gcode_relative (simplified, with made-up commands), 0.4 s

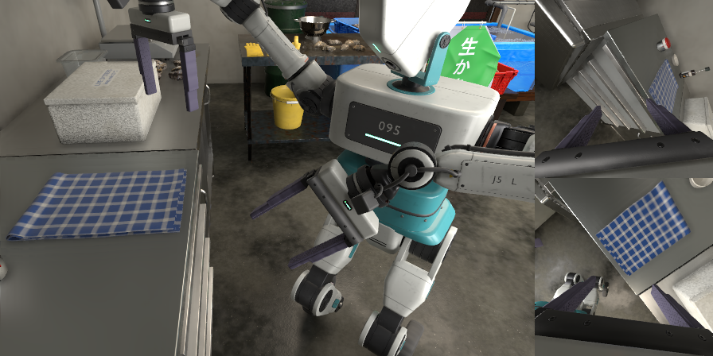R 427 -382 500, 0 0 -100, 0 -100 0, 128. L 483 -46 340, 38 -64 -67, 10 -70 71, 103. Camera 847 216 780, -64 -51 -57, -63 78 2

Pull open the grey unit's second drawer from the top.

T2 G91 G1 X12.4 Y-21.9 Z-60.2 A-13.4 B-4.9 C4.2 S91.0
